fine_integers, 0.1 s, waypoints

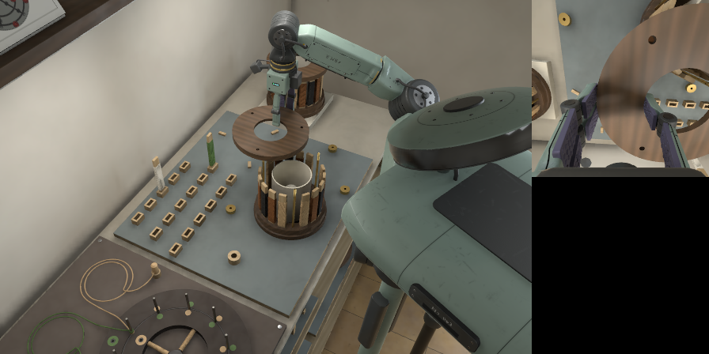R 666 -54 1090, 1 0 -100, -49 87 -1, 55. Base. Camera -141 603 1916, 56 -42 -72, -60 -80 0
66587,-5427,109018,-7843,30288,-123,5481,0,0,0

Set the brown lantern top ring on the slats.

61697,-3027,108508,-12298,28949,36,4199,14,7,-2
